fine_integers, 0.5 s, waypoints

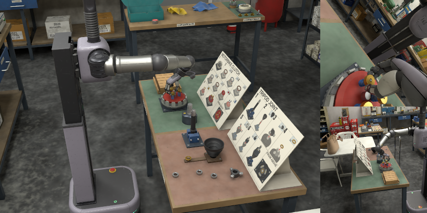R 458 -9 93, 0 -1 -100, -100 -9 0, 16, tips 8 25 104, 21 53 105, 5 54 105, -8 36 47. Base. Camera 97 -1825 1123, 13 85 -52, 99 -17 -2
45765,-914,9342,23107,-21192,53,1606,751,2508,10367,2059,5310,10462,465,5438,10497,-818,3584,4710,0,0,0

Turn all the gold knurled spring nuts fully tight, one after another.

45683,-762,9369,20890,-23363,2,95,2051,5008,9367,1803,4190,10078,445,4021,9836,-815,3606,4682,-1,18,1
